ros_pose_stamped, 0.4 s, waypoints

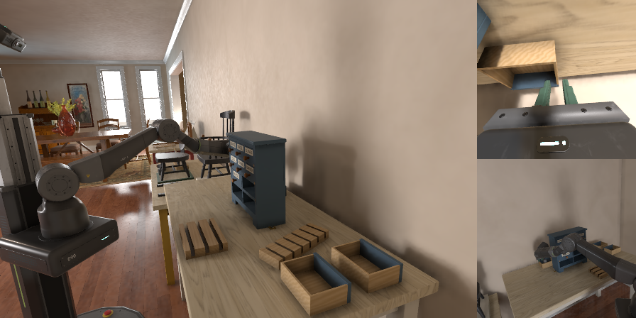R 576 730 858, 49 40 -77, -63 77 0, 24. Base. Camera 975 -555 1252, -38 90 -21, 93 38 -4
pose: {position: {x: 0.5764, y: 0.7298, z: 0.8585}, orientation: {x: -0.317, y: 0.886, z: 0.114, w: 0.319}}
gripper: {position: 0.0235}
base: {forward: 0.0000, left: 0.0000, turn_left: 0.000}

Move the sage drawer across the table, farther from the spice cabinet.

pose: {position: {x: 0.5760, y: 0.7305, z: 0.8292}, orientation: {x: -0.317, y: 0.886, z: 0.114, w: 0.319}}
